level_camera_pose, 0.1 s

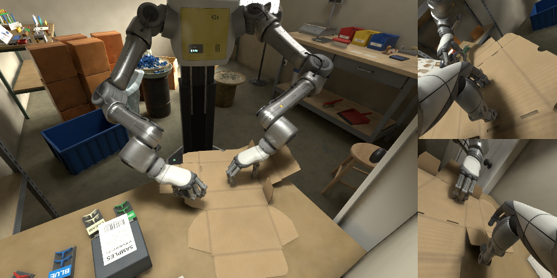R -36 577 409, 30 95 -8, 92 -31 -25, 32, tips 14 16 123, 17 81 123, 7 47 80, -11 44 72. L 149 600 520, -1 100 -7, 98 2 20, 66, tips 12 -9 133, 25 -91 136, 6 -92 135, -11 -93 131. Base. Camera 618, 2 63 78, 100 -3 0
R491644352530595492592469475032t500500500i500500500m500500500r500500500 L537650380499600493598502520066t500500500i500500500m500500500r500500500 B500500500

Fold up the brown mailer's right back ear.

R495639353530595492591469475017t502509499m500501500 L538652380501600493598500521069i499494500
